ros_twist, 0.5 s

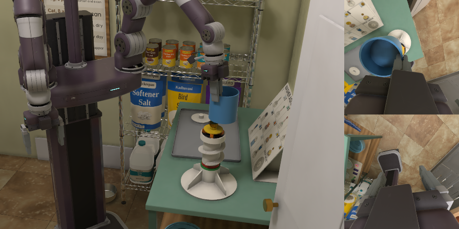R 320 -261 273, 0 0 -100, 0 -100 0, 94. L 488 297 380, 17 4 -98, 25 -97 0, 6. Base. Camera 1469 -553 968, -74 50 -46, 55 84 3

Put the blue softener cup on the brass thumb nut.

right_twist: {linear: {x: 0.000, y: -0.001, z: 0.000}, angular: {x: 0.00, y: 0.00, z: 0.00}}
right_gripper: {position: 0.094}
left_twist: {linear: {x: -0.031, y: -0.064, z: -0.071}, angular: {x: 0.03, y: -0.12, z: -0.13}}
left_gripper: {position: 0.000}
cmd_vel: {linear: {x: 0.000, y: 0.000}, angular: {z: 0.000}}
